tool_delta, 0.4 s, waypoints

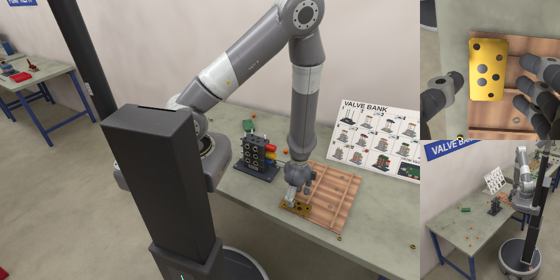R 243 796 668, 1 100 1, 57 -1 82, 66, tips 0 -46 176, 30 44 178, 0 44 178, -30 44 178. Base. Camera 860, -7 59 81, 99 12 0

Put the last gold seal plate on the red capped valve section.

R500500532500500500485t500508500i500492500m500492500r500492500 B500500500
